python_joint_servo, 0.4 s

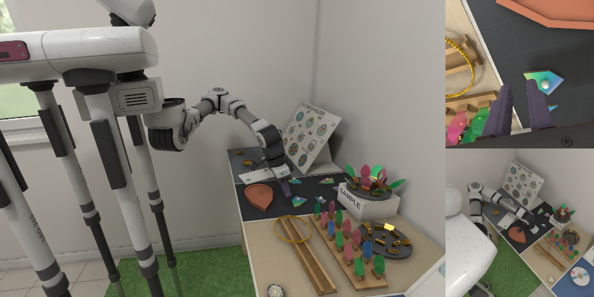R joints -59 98 101 138 108 69 105, 620 -67 79, 27 -8 -96, 15 99 -5, 18. Torso joints 674. Base. Camera 299 -702 546, 14 91 -38, 98 -19 -9
arm.servo_j([-1.024, 1.716, 1.760, 2.401, 1.878, 1.207, 1.835])
arm.gripper.move(0.018)
torso.move(0.674)
base.move(0.000, 0.000, 0.000)

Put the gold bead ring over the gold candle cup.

arm.servo_j([-0.887, 1.716, 1.788, 2.442, 1.951, 1.166, 1.972])
